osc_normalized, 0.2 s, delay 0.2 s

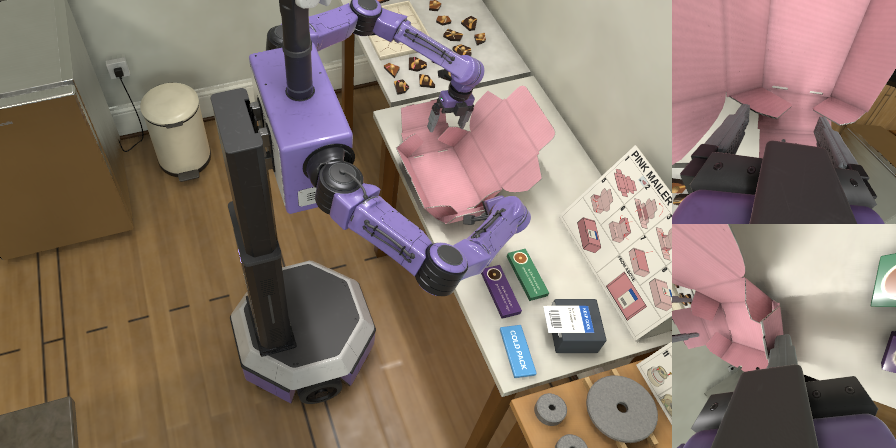R 510 -211 102, 11 58 -81, 8 -82 -57, 0. L 530 142 102, -17 -1 -98, -98 -1 17, 94. Base. Camera -203 -1156 1626, 16 56 -82, 96 -29 -1

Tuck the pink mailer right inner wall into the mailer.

[0.000, 0.000, 0.000, 0.000, 0.000, 0.000, 1.00, -0.069, -0.007, -0.009, -0.002, 0.018, -0.035, -1.00, 0.000, 0.000, 0.000]
